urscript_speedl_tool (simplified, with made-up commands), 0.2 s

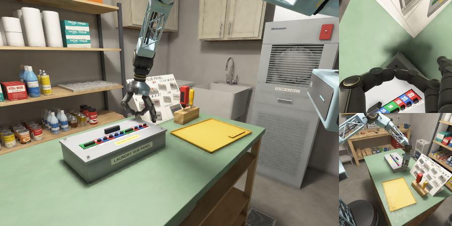R -170 311 933, -16 99 0, 99 16 -1, 0, tips 0 -14 158, 30 101 174, 0 9 160, -30 100 173. Camera 424, 0 31 95, 100 -1 0

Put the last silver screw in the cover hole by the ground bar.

speedl(in_tool([-0.007, -0.012, 0.002, 0.00, 0.00, 0.00]), a=5)
rq_move(255)
set_thumb([0.000, 0.000, 0.000])
set_index([0.000, 0.000, 0.000])
set_middle([0.000, 0.000, 0.000])
set_ring([0.000, 0.000, 0.000])
